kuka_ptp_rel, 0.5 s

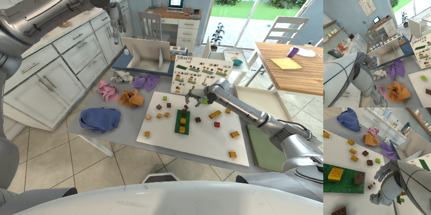R joints 26 50 -37 107 60 -57 -7, 609 -249 99, -1 1 -100, 64 76 0, 47, tips 13 19 134, 25 82 135, 7 82 135, -11 44 70. L joints 82 51 -50 109 64 -97 68, 688 140 515, 0 0 -100, -100 0 0, 104, tips 9 10 133, 25 -112 135, 6 -113 135, -11 -113 131. Torso joints 794. Base. Camera 130 -6 724, 59 -4 -81, -6 -100 0

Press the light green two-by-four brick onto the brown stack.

R: PTP_REL {A1 -5.07, A2 -6.71, A3 7.74, A4 -6.61, A5 -27.89, A6 -5.20, A7 34.12}
R: GRIP(46.1)
L: PTP_REL {A1 0.00, A2 -0.02, A3 -0.02, A4 -0.05, A5 -0.01, A6 0.02, A7 -0.03}
